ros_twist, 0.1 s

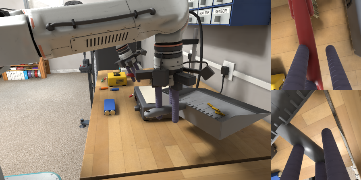R 744 -427 126, 7 2 -100, 35 -94 0, 34. L 740 84 75, 42 0 -91, 0 -100 0, 34. Camera 598 -852 357, 13 93 -34, 99 -14 -1

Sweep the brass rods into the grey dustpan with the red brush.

right_twist: {linear: {x: -0.009, y: 0.034, z: -0.122}, angular: {x: 0.00, y: 0.12, z: -0.66}}
right_gripper: {position: 0.024}
left_twist: {linear: {x: 0.018, y: 0.027, z: -0.063}, angular: {x: 0.00, y: 0.00, z: 0.00}}
left_gripper: {position: 0.024}
